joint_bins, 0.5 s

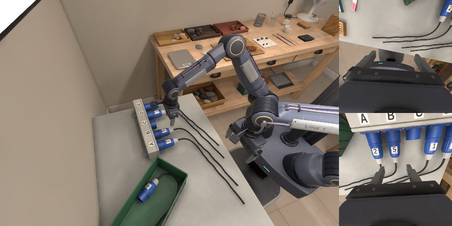R joints 23 32 9 83 -28 62 4, 503 -380 172, 0 0 -100, -13 -99 0, 62. L joints -48 30 -4 88 -13 76 48, 375 -42 315, 0 0 -100, 0 -100 0, 110. Torso joints 446. Camera 765 100 906, -30 -55 -78, -89 45 2

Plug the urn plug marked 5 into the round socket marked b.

128 125 128 131 128 128 128 143 128 128 128 128 128 128 128 255 128
